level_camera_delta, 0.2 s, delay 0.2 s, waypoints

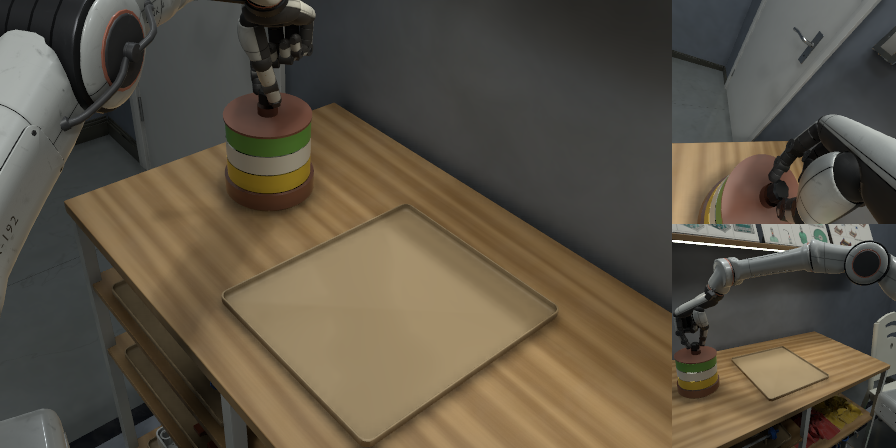R -97 562 1079, 3 100 0, 5 0 100, 5, tips 5 45 176, 36 80 178, 9 64 99, -14 59 89, -31 57 79. Camera 1499, 2 61 79, 100 -3 0

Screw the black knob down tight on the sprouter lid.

R500500501500500500498t512501499i492500499m500500500r500500500l501500499
